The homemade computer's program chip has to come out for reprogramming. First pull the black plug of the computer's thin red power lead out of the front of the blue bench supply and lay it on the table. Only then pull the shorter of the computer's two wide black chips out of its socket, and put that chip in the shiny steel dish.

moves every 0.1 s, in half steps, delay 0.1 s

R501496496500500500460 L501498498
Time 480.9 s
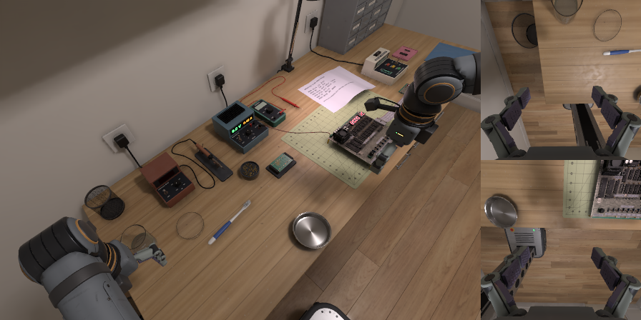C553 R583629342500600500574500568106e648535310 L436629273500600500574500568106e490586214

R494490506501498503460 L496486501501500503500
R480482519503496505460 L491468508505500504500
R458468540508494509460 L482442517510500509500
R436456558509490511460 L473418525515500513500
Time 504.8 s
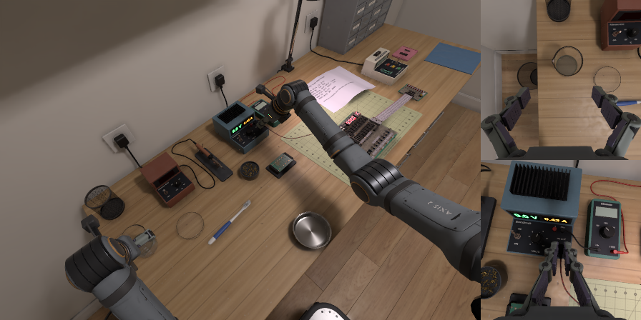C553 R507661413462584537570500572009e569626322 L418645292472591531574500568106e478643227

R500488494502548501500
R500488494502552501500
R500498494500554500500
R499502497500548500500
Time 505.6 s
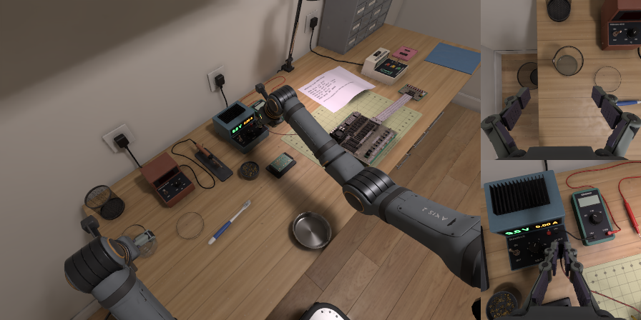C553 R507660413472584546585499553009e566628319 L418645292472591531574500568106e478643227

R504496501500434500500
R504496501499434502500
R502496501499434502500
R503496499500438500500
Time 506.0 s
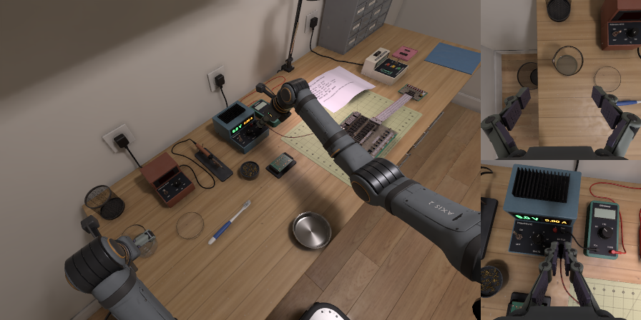C553 R507660413456584531558500581009e570623324 L418645292472591531574500568106e478643227

R503496499502456501500
R503496497
hold
R504496495500498500500
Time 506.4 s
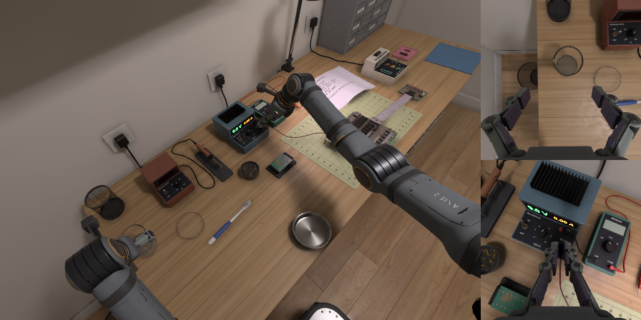C553 R507660414451584523542500591009e570617327 L418645292472591531574500568106e478643227

hold
hold
hold
R503484490
R506472481
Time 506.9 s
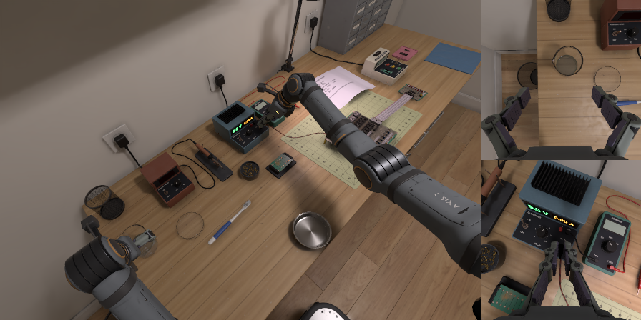C553 R507659414451584523542500591009e570618327 L418645292472591531574500568106e478643227

R510474461
R511486438
R511500418
R511510405
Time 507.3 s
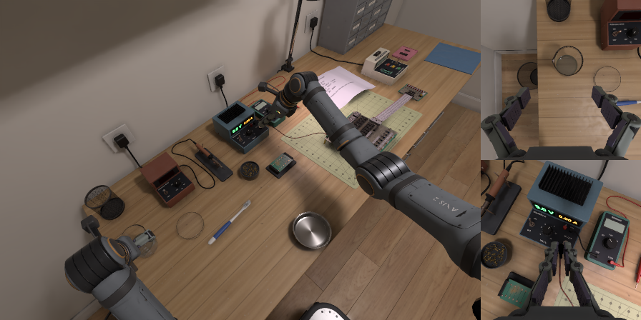C553 R509657405451584524542499591009e575629323 L418645292472591531574500568106e478643227

R511528411
R510548426
R507560452
R503558476
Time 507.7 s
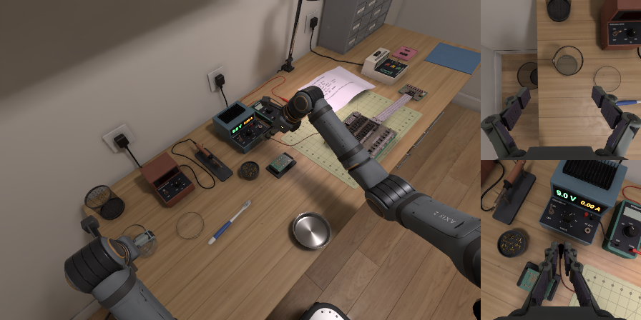C553 R510662394451584523542499591009e582640316 L418645291472591531574500568106e478643227

R500546492
R501534496
R501528496
R501522496
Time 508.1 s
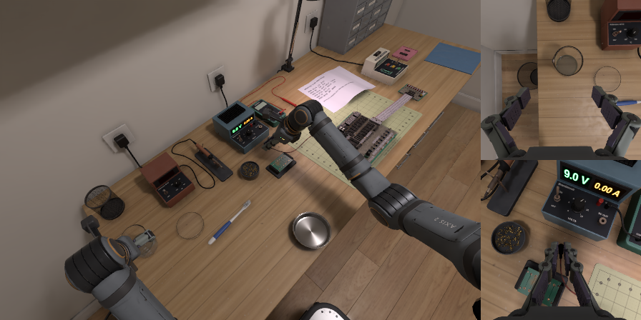C553 R510670392451584523541500591009e583642314 L418645292472591531574500568106e478643227

R501514498
R501506498
hold
hold
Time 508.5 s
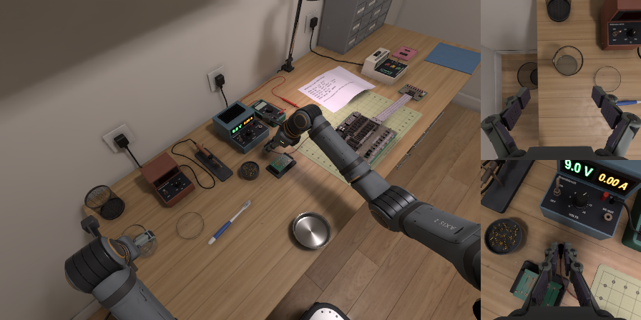C553 R510673392451584523542500591009e583643313 L418645292472591531574500568106e478643227

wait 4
R500496500
hold
hold
hold
R501500498
R501502498500500500526
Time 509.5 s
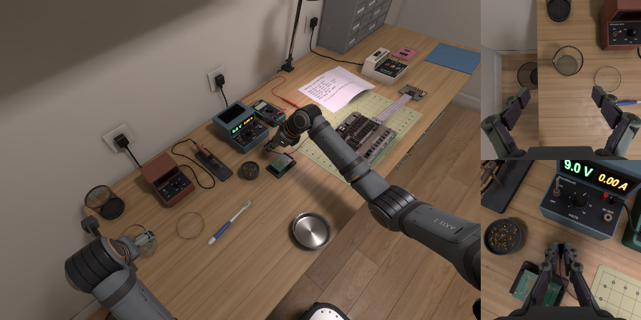C553 R510673392451584523542500591009e583643313 L418645292472591531574500568106e478643227

hold
hold
hold
hold
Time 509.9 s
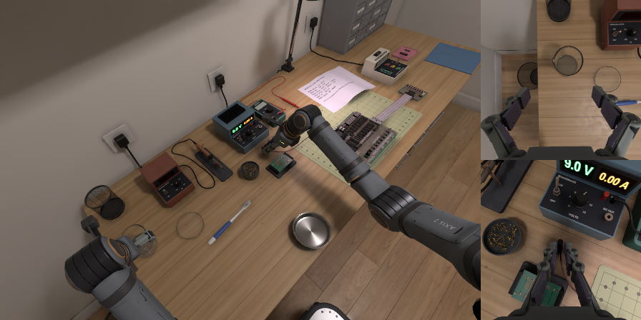C553 R510673392451584523542500591024e583643313 L418645292472591531574500568106e478643227

hold
hold
hold
R501494498 L501496498
R501484498e496486501 L501486498e499486502
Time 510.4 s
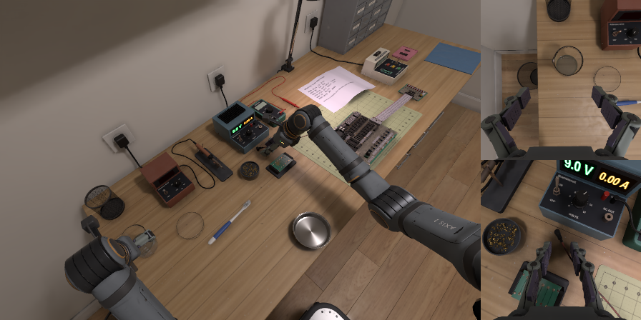C553 R510673392451584522542500591035e583643313 L418645292472591531574500568106e478643227

R501470498e496472501 L501472498e499472502
R501456498e496456501 L501456498e499456502
R503442497e496448501 L501444496e497446501
R501434496e495442503 L501434496e496440505
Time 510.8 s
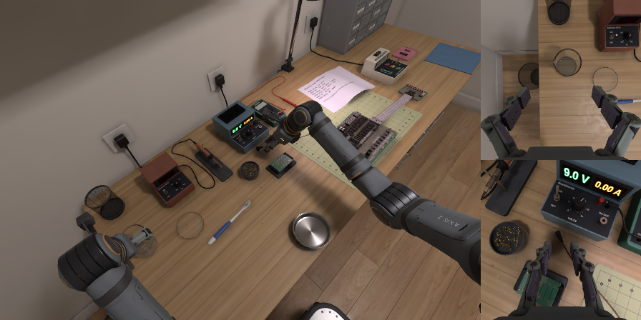C553 R510667392451584523542500591036e583637313 L418639292472591531574500568106e478637227

R501434496e495442503 L501434496e496440505
R501438498e495444503 L501438498e497442503
R501446498e496446501 L501448498e499446502
R501446498e496446501 L501448498e499446502
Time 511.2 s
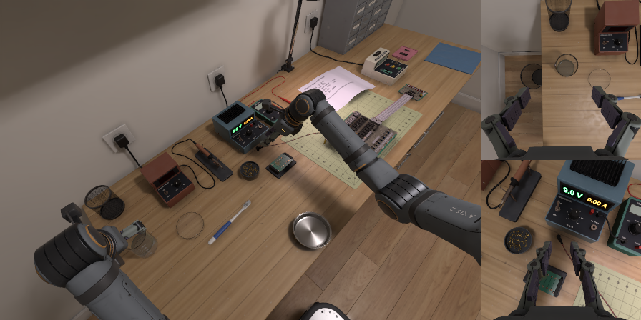C553 R510657392451584523542500591036e583628314 L418628292472591531574500568106e477628227

R501446498e496446501 L501448498e499446502
R501444498e496446501 L501446498e497446501
R501444498e496446501 L501446498e497446501
R501446498e496446501 L501446498e499446502
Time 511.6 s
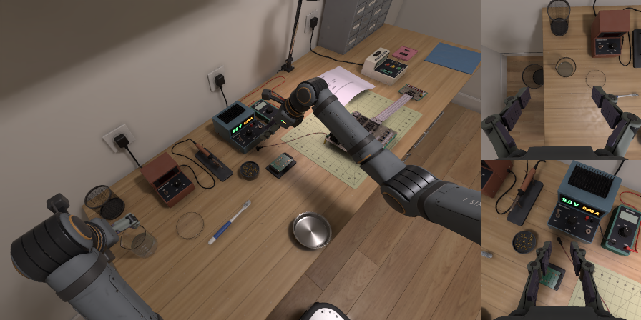C553 R510648392451584523542500591036e583619314 L418620292472591531574500568106e477619227

R501446498e496446501 L501446498e499446502
R501448496e496446501 L501448498e499446502
R501446496e496446501 L501446496e500446500
R501448496e496446501 L501448496e500446500
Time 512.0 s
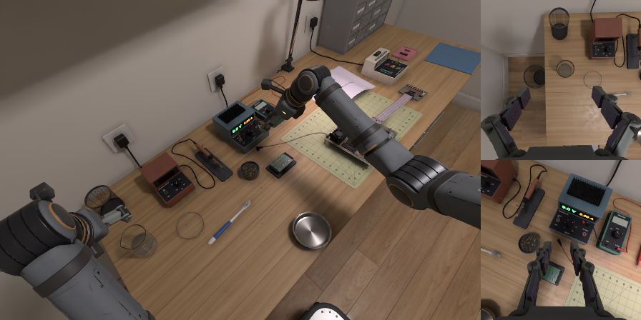C553 R510638392451584523542500591036e583610314 L418610292472591531574500568106e477610227

R501454498e496446499 L501456496e501450498
R501468498e494456498 L501468498e503460497
R501482498
hold
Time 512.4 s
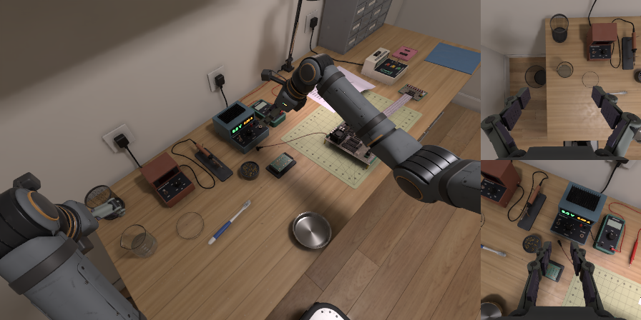C553 R510633392451584523541500591035e583603313 L418605292472591531574500568106e478603227

hold
hold
hold
R523498494499504497500
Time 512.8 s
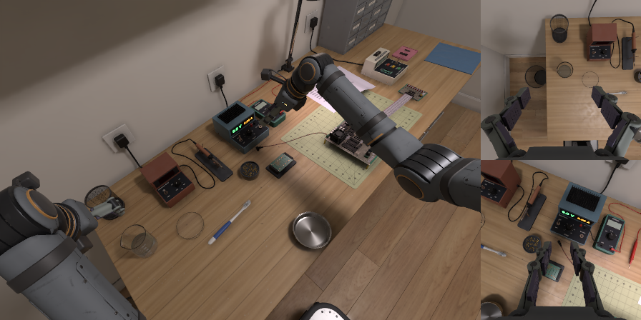C553 R510633392451584522542500591036e583603313 L418605292472591531574500568106e478603227

R548502494497506495500
R582506492494512492500
R609510492493516489500
R631514490490518486500
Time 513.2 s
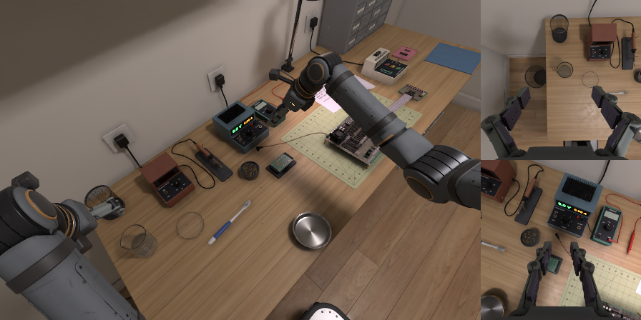C553 R521634391455586523547501588036e592604313 L418605292472591531574500568106e478603227

R643516490490520484485
R650516490488522484500
R650516490488522484500
R650514490488522484500
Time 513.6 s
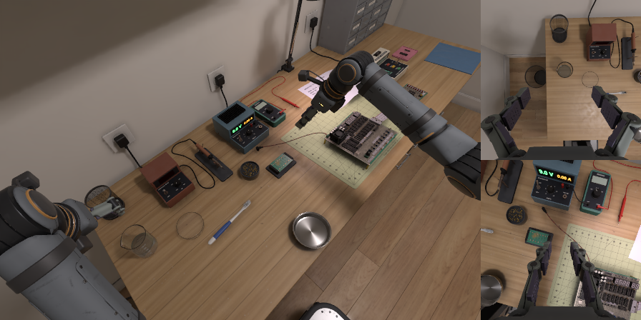C553 R548638389467592522559501581036e613602312 L419605292472591531574500568106e478603227

R650514488488522484500
R652514488488522484500
R650516488486522483500
R646524489488522484500
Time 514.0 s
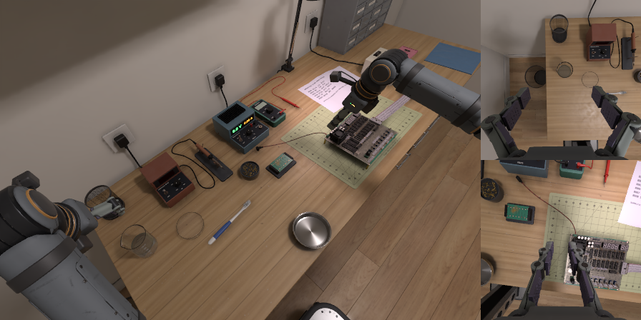C553 R571641388477595520568501574020e634588312 L419605292472591531574500568106e478603227

R636538488488520486500
R606560489491516489500
R572576491494510492500
R538572493
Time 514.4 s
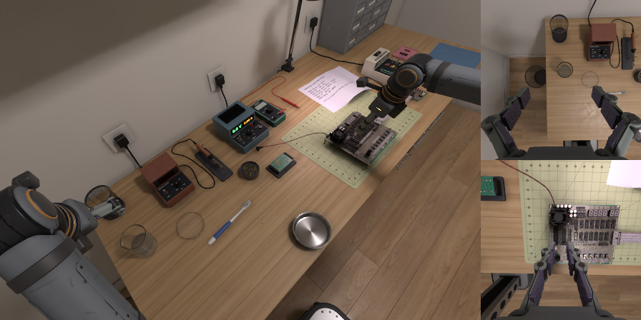C553 R590650386485598516575500567021e643578311 L419605292472591531574500568106e478603226

R516556495
R506532495
hold
hold
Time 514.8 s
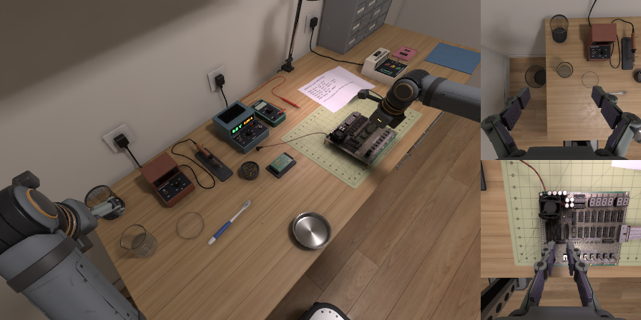C553 R592658386486598516575500566021e641584309 L418605292472591531574500568106e478603227

hold
R496502501508500507500
R492508504515498513500
R488512505523496522500
R487514502526494525500
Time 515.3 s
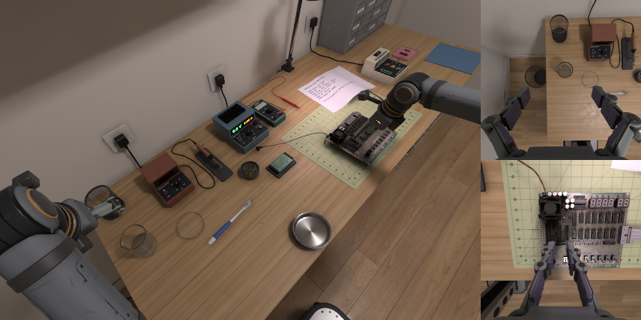C553 R591660387480595522574500567021e643582308 L419605292472591531574500568106e478603227

R487514502524494524500
R489514503519496519500
R493516502513498512500
R496518501
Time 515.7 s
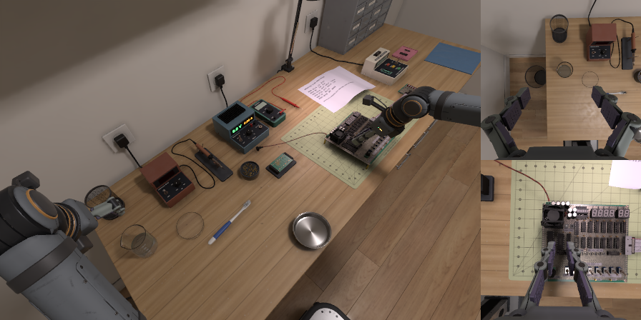C553 R589662388470590532573500569021e646579306 L419605292472591531574500568106e478603227

R498514499
hold
hold
hold
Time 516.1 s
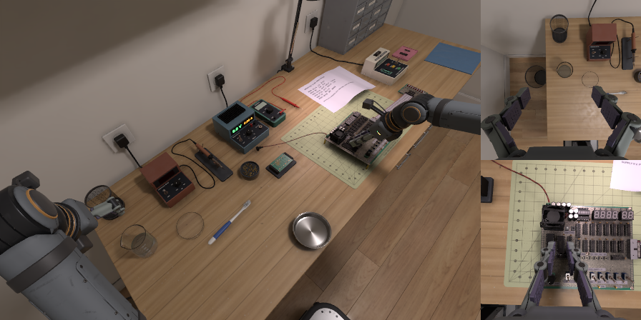C553 R588665388468589534573500569021e645582305 L418605292472591531574500568106e478603227

R499500496502498501500
R499504496
hold
R501502496
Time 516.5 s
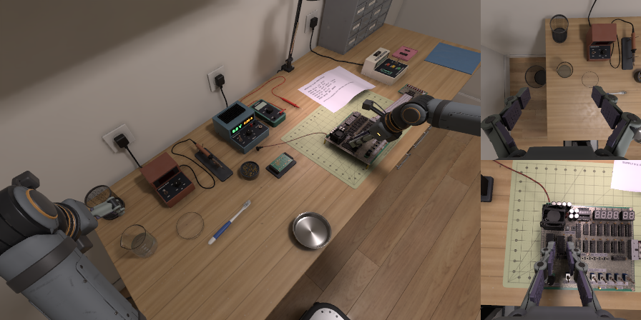C553 R588666388468588534572500569021e645583304 L419605292472591531574500568106e478603227

R501498496
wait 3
R501498496
R501502496
R501508496
R501514496
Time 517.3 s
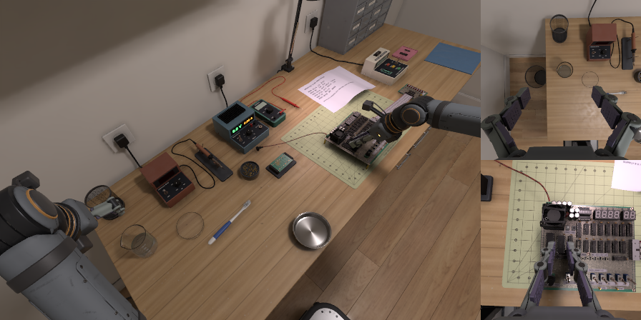C553 R588666388467588534572500569020e645584304 L419605292472591531574500568106e478603227

R501518496
R501522496
R501524496
R501526496
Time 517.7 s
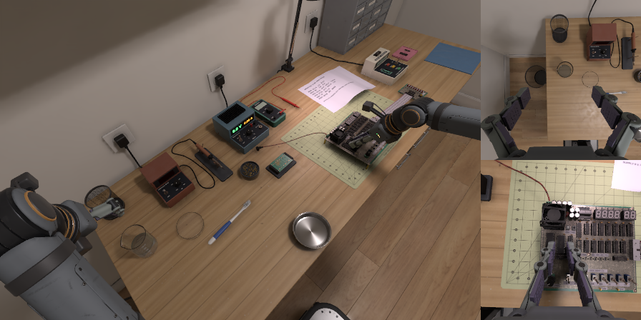C553 R588667388467588535572499570021e644586303 L419605291472591531574500568106e478603227

hold
R501528498
R501528498496500501488
hold
